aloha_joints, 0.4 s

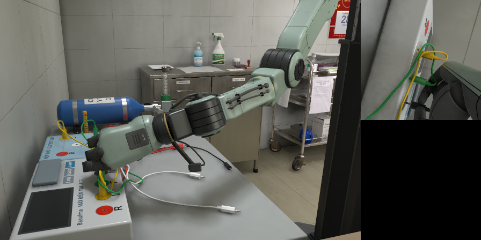R joints -39 43 43 -69 -50 6, 799 336 101, 59 -69 -42, 76 65 2, 1, tips 22 40 129, 25 65 132, 8 54 77, -14 51 67. Torso joints 632. Base. Camera 716 999 385, -15 -95 -29, -99 15 0
[-0.689, 0.746, 0.756, -1.199, -0.877, 0.099, 0.01, 0.022, 0.040, 0.129, 0.025, 0.065, 0.132, 0.008, 0.054, 0.077, -0.014, 0.051, 0.067, 0.632, 0.000, 0.000, 0.000]

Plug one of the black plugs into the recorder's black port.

[-0.693, 0.735, 0.769, -1.196, -0.882, 0.092, 0.00, 0.023, 0.050, 0.124, 0.027, 0.054, 0.126, 0.008, 0.054, 0.076, -0.014, 0.052, 0.067, 0.631, 0.000, 0.000, 0.000]
